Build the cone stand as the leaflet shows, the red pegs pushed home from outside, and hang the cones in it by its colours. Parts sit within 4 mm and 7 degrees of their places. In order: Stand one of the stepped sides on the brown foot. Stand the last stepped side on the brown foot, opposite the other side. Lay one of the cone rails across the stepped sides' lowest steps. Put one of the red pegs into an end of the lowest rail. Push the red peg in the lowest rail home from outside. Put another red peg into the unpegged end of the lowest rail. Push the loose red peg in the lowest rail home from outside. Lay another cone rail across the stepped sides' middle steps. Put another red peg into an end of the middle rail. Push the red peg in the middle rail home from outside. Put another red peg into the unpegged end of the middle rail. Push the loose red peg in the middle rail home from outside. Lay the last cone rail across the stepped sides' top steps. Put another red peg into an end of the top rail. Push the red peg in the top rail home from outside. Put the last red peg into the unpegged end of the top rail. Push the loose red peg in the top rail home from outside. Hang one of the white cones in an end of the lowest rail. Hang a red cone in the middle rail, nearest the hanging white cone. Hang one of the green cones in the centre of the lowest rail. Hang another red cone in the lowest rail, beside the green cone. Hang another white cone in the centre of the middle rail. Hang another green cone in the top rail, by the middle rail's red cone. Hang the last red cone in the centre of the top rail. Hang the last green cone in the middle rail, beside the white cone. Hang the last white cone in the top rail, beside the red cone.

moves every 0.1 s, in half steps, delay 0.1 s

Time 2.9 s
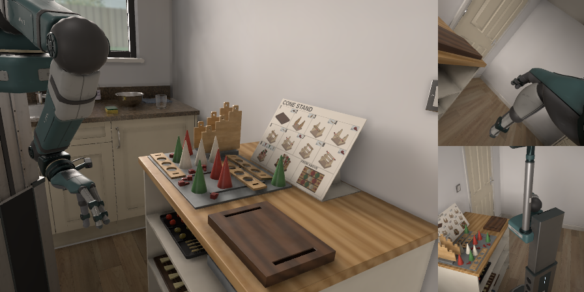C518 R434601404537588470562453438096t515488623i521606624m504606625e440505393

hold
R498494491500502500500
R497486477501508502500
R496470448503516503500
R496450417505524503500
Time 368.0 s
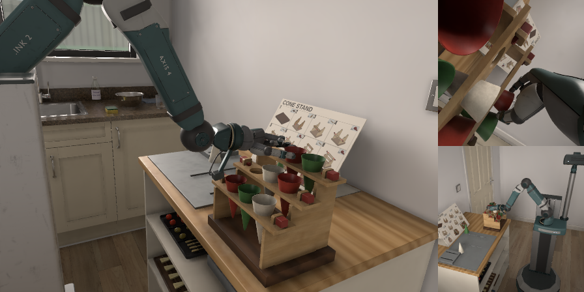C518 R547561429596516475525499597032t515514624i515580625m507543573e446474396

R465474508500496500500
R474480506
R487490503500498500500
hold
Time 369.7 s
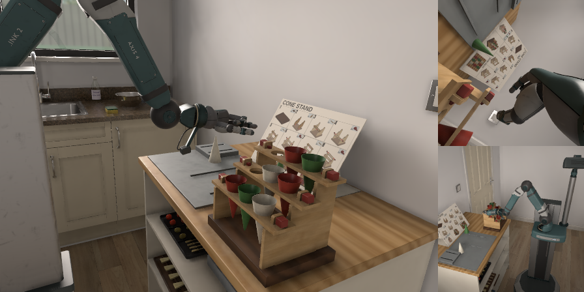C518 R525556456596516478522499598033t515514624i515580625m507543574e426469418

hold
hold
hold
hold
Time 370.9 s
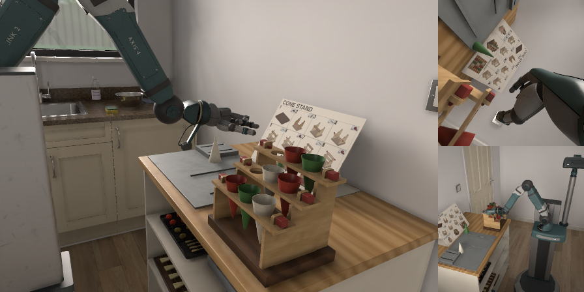C518 R527555457594525478522499597034t515512624i515581625m507543574e425468418

R530482536516512560500
R531480541518516562500
R533482543522522563500
R533484543524530561500
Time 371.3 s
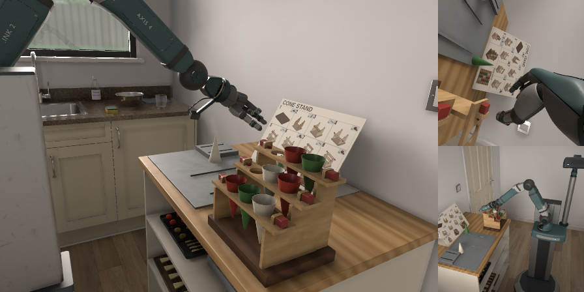C518 R533553464574563476532499595035t515512624i515581625m507543574e422466417

R533486541529538560500
R534486539531546557500
R535488535535554550500
R533490533539560544500
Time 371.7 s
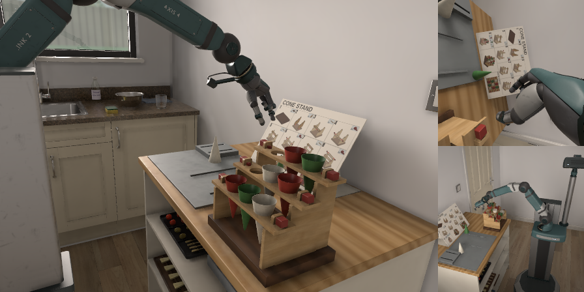C518 R539551472532592477560499580035t515512624i515581625m507543574e430473421

R530490528541564537500
R527492525542566529500
R523492522546568523500
R523494522549568518500
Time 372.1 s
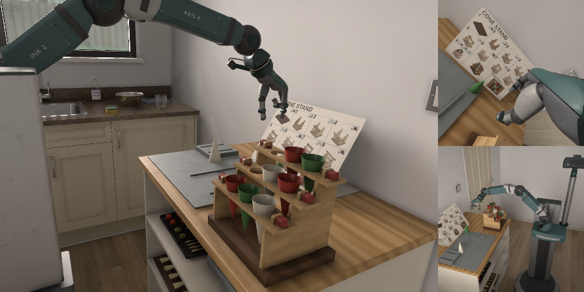C518 R544550479501600499590500544035t515512624i515581625m507543574e440482425

R522502522551564510500
R521512524554562507500
R519534523555556501500
R519556523557548495500
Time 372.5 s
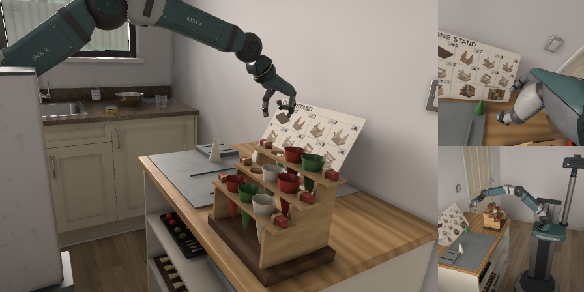C518 R548551485501593537600500499035t515512624i515581625m507543574e441484426

R516580520549536493500
R512600517541526493500
R509614514531518493500
R508620510525512492500
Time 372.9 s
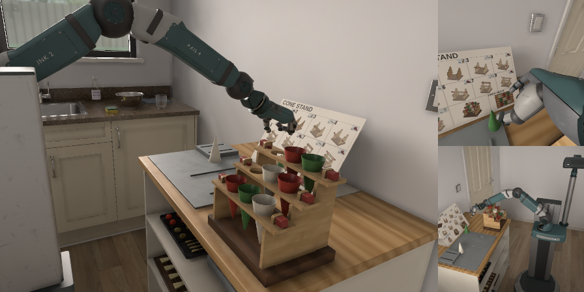C518 R552568490517576563597500474035t515512624i515581625m507543574e444488428

R506622508520510493500
R506622508520508493500
R506614510518508492500
R506604508518506494500
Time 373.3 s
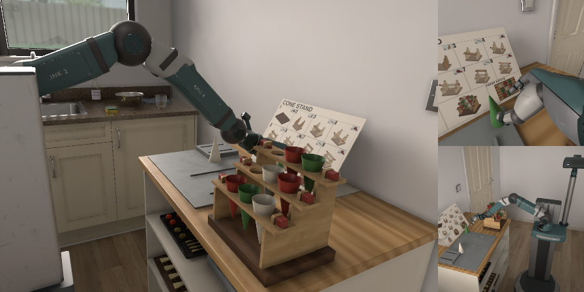C518 R554594493525564572595500467035t515512624i515581625m507543574e451503432

R505578505514504495500
R502550500507502498500
R502522499504502499500
R500506498
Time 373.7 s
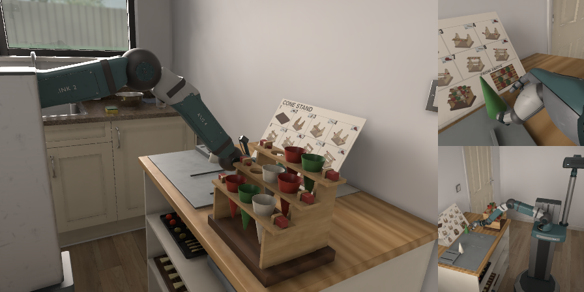C518 R555608494529558576594500465035t515512624i515581625m507543574e456517435

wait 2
R500500500
hold
R502506507
R506514518498498500500
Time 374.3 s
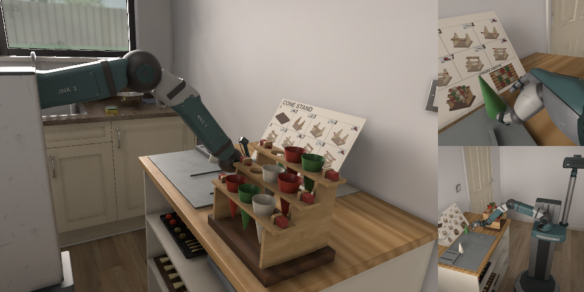C518 R555608494529557577593500464035t515512624i515581625m507543574e456518435

R509522529498496500500
R510524533
R511524531500496498500
R509520529
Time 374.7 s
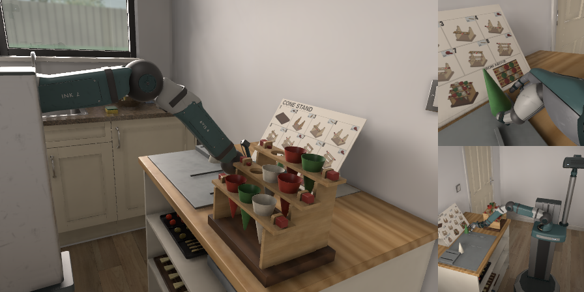C518 R557612500527558577594500466035t515512624i515581625m507543574e457525437

R507514520500498500500
hold
R500500500
hold
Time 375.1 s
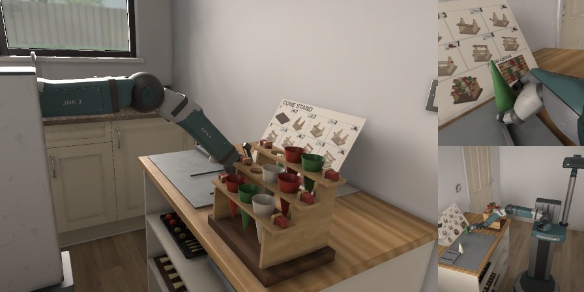C518 R558615504526558577595500468035t516512624i515581625m507543574e457531438

Rt500506500i500495500
hold
Ri500495500
Rt499500500i500499500
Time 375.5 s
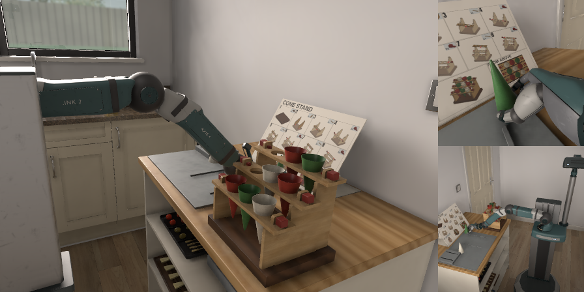C518 R558615504526558577595500468031t516515624i515578625m507543574e457531438

Rt499501500i500499500m500500499
Ri500498500m500500498
Rt500502500
R500496500m500500498
R500486500
R500472500t500503500
R500448500
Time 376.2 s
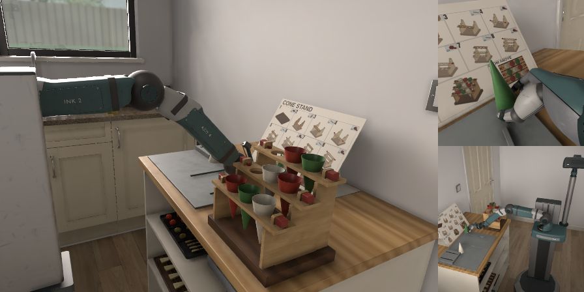C518 R558614504526558577595500468029t516516625i515577625m507543571e457530438

R500420500
R500402500
R500396500
R500410502
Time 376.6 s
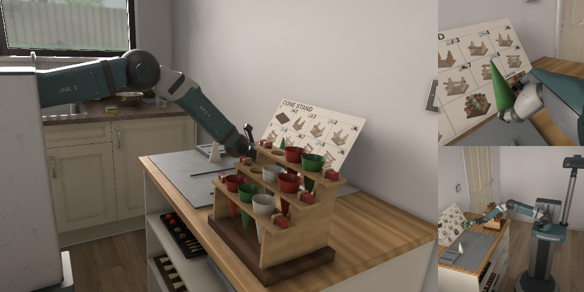C518 R558596504527557577595500468029t516516625i515577625m507543571e455518437

R500434502
R500462502
R500482502
hold
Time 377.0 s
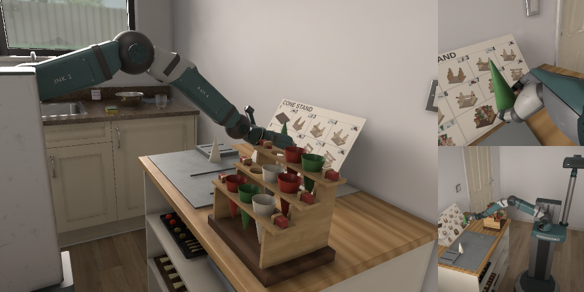C518 R558584504526558577595500468029t516516625i515577625m507543571e452508436

hold
hold
R499494494493498502500
R497484485485496504500
R494468472469490509500
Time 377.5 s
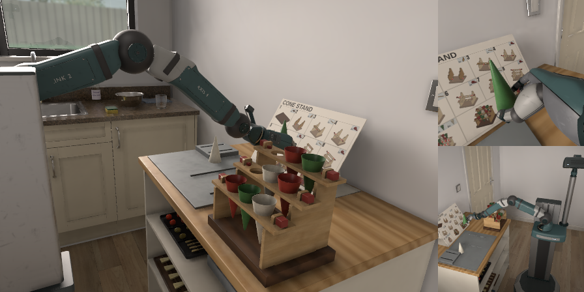C518 R558584504526559576595500468029t516516625i515577625m507543571e452507435

R491458461456482512500
R490450454446474512500
R491448453442466511500
R491450453441458506500
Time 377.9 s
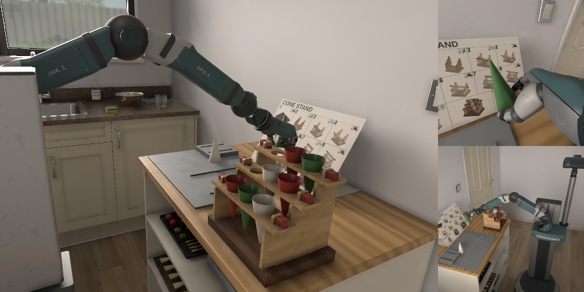C518 R556578497515577562597499477029t516516625i515577625m507543571e449499432

R489452454442450502500
R486452455441442496500
R486454455443436490500
R484458457447434483500
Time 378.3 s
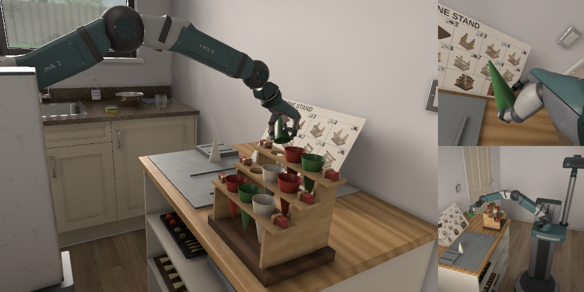C518 R553567484498598521599499516029t516516625i515577625m507543571e449495429

R482460456450432478500
R478462454453434472500
R477464451455436466500
R475468449458442459500
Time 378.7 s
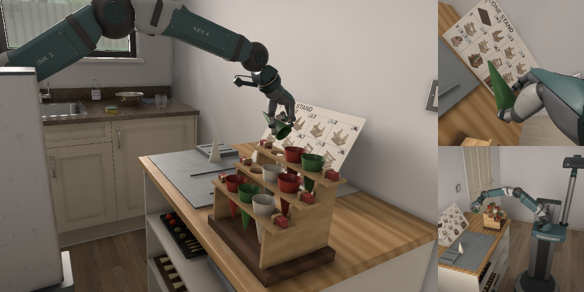C518 R550559473513598486579499561029t516516625i515577625m507543571e444487425

R474472446462448454500
R473476442465456450500
R475480441467466449500
R478484439470474445500
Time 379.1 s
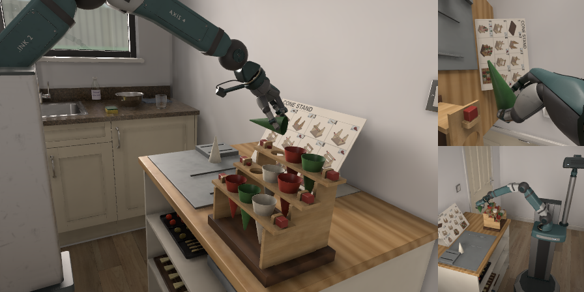C518 R547552463547584472553498585029t516516625i515577625m507543571e432473419

R478486439472480444500
R478486437475486442500
R480486438477492443500
R484488439479496443500
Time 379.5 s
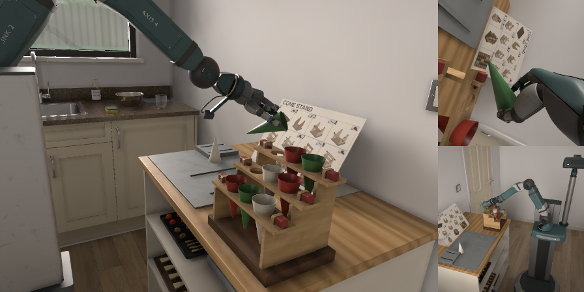C518 R542547449583547469535500594029t516516625i515577625m507543571e424466413

R486490439479502443500
R486490439479504443500
R487492443478508445500
R492508455484508457500
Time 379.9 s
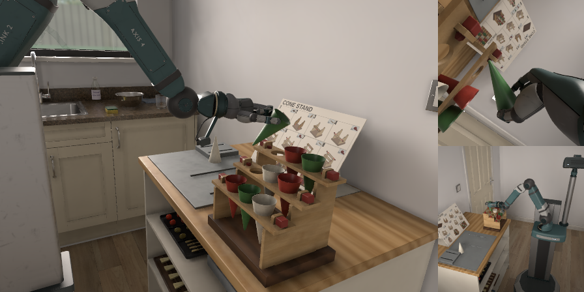C518 R539543437594505466534500594029t516516625i515577625m507543571e427468411

R495526468489506469500
R496548483494504482500
R495564497
R488566505
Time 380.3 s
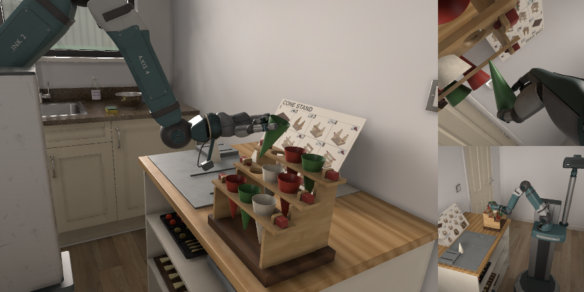C518 R537547430590480462539500592029t516516625i515577625m507543571e437475412

R483558510500498500500
R483546512500498500500
R486536509500498500500
R493520504
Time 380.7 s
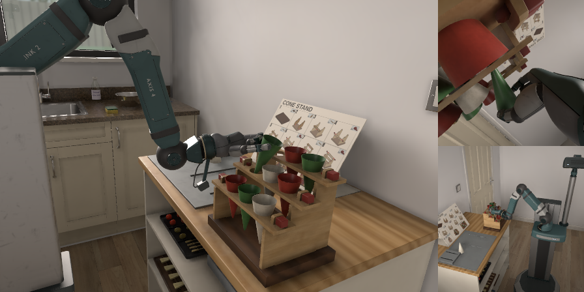C518 R534559431591479464537500593029t516516625i515577625m507543571e444483415

R498506501
R496498501501500504500
R493494502502498507500
R491492504504498509500
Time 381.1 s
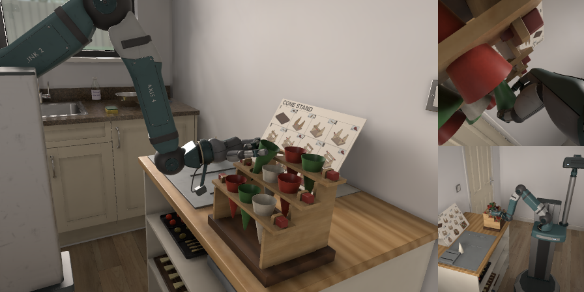C518 R533561432591480464537500593029t516516625i515577625m507543571e445484416

R491492504503498511500
R491492504503498511500
R491492504505498512500
R491492504505498512500
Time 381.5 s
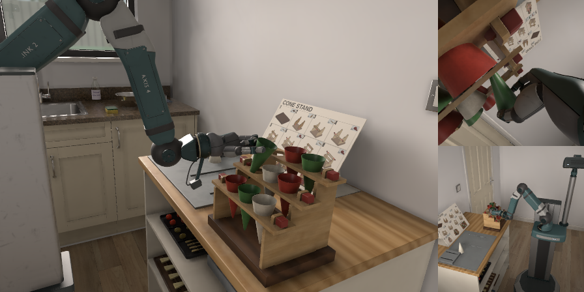C518 R531560433593488465535500594029t516516625i515577625m507543571e441480415

R491492502504498509500
R491492502504498509500
R491492504503498511500
R491492504505498514500
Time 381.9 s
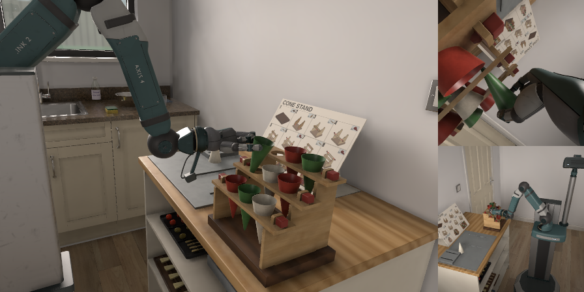C518 R529559433594496466534500594029t516516625i515577625m507543571e437476414

R491492502505500514500
R493494502505500514500
R495494503506500516500
R495496503506500518500
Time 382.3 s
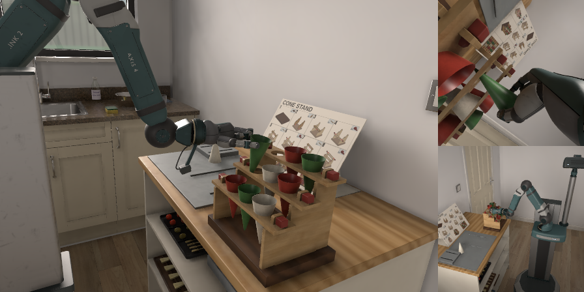C518 R527558434594506466534500594029t516517625i515577625m507543571e431471413

R493494502506500518500
R493494502506500516500
R495496503506502516500
R495496503506502516500
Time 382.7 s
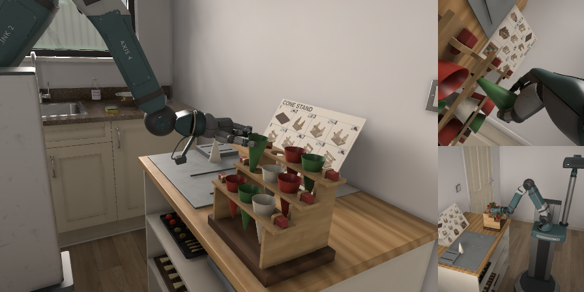C518 R526557435592519466534500594028t516517625i515577625m507543571e426467412

R495494503506502516500
R495494503506502518500
R495494503506502518500
R496496501506502516500
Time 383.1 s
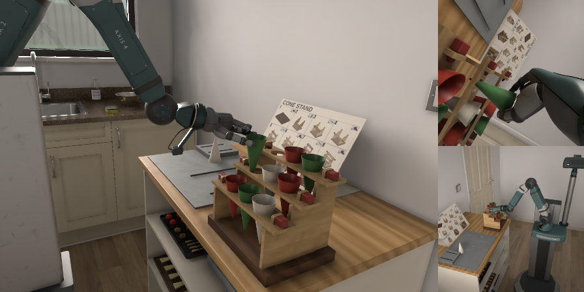C518 R525557435589530466535500594028t516517625i515577625m507543571e421464410

R496496501505502512500
R496498501502502507500
hold
hold
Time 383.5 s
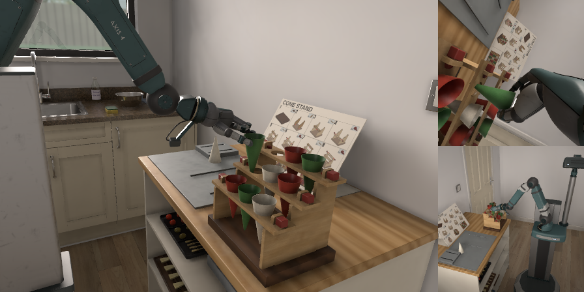C518 R524557436585540466537500593028t516517625i515577625m507543571e418462409

hold
hold
R504512499
R507526498
R511544497
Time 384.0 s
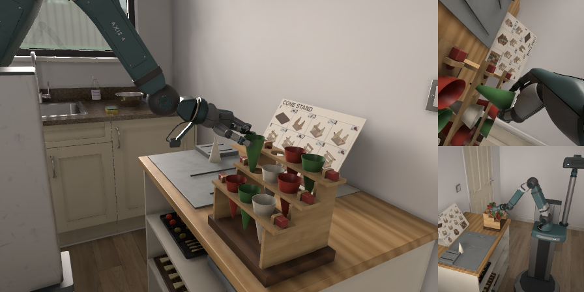C518 R524558435585540466537500593028t516517625i515577625m507543571e419463409

R515556496499502498500
R514552495
R507542498
R502528500500500498500
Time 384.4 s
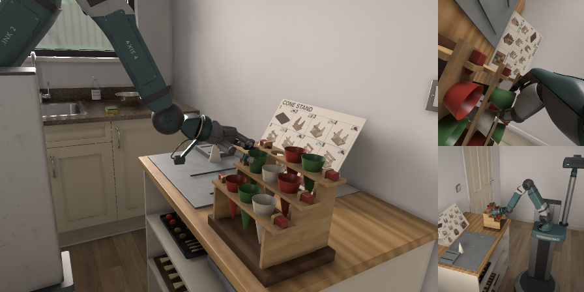C518 R527568434585539465538500593028t516517625i515577625m507543571e428468412

R500520500t499501500
Rt500501500i500499500
Rt500499500i500501500
Rt500497500i500504500
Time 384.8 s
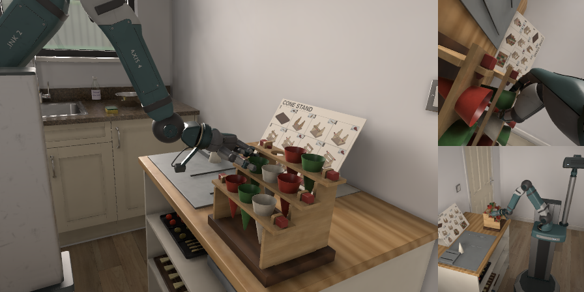C518 R527572434585539465538500593029t515516625i515577625m507543571e431471413

Rt500497500
Rt500497500i500502500
Rm500500502
R491494504t500499500
R482486508500498500500
